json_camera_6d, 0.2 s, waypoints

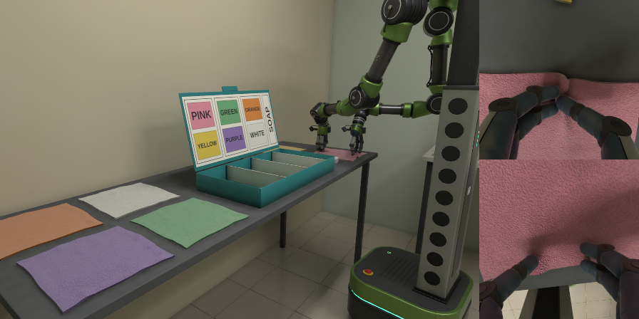R 626 -44 1747, 2 97 25, 65 -20 74, 49, tips 0 -33 146, 12 33 147, -12 33 147. L 479 -59 1874, 0 98 22, 65 -17 74, 0, tips 0 5 141, 12 -8 144, -12 -7 144. Base. Camera 399, 0 -97 -23
{"right": {"position": [0.626, -0.044, 1.747], "rotation": [-0.762, -0.145, 0.630, 0.647, -0.200, 0.736], "gripper": 0.049, "thumb": [0.000, -0.033, 0.146], "index": [0.012, 0.033, 0.147], "middle": [-0.012, 0.033, 0.147]}, "left": {"position": [0.479, -0.059, 1.874], "rotation": [-0.763, -0.146, 0.630, 0.646, -0.166, 0.745], "gripper": 0.000, "thumb": [0.000, 0.005, 0.141], "index": [0.012, -0.008, 0.144], "middle": [-0.012, -0.007, 0.144]}, "base": [0.000, 0.000, 0.000]}

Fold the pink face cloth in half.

{"right": {"position": [0.626, -0.037, 1.749], "rotation": [-0.762, -0.145, 0.630, 0.647, -0.200, 0.736], "gripper": 0.049, "thumb": [0.000, -0.034, 0.146], "index": [0.012, 0.033, 0.147], "middle": [-0.012, 0.033, 0.147]}, "left": {"position": [0.480, -0.060, 1.873], "rotation": [-0.763, -0.146, 0.630, 0.646, -0.165, 0.745], "gripper": 0.000, "thumb": [0.000, -0.014, 0.129], "index": [0.012, 0.009, 0.135], "middle": [-0.012, 0.009, 0.135]}, "base": [0.000, 0.000, 0.000]}
